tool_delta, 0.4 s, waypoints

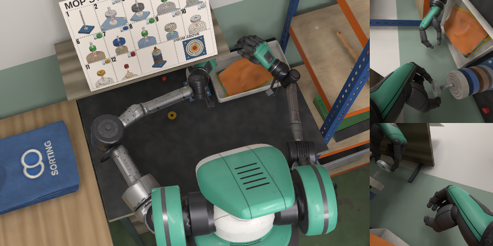R 146 1575 1011, -78 34 53, -24 -94 24, 20, tips 15 29 124, 21 64 125, 4 65 125, -12 64 122, -28 67 109. L -16 1505 910, -46 65 60, -79 0 -62, 24, tips 16 -19 124, 16 -71 125, 6 -45 63, -10 -43 55, -22 -42 51. Base. Camera 1709, -4 91 41, 100 4 0

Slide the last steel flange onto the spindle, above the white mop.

R500500500t500500500i500500500m500500500r500500500l500500500 L508500507500500500485t501486497i501513497m500500500r500501500l501500500 B500500500
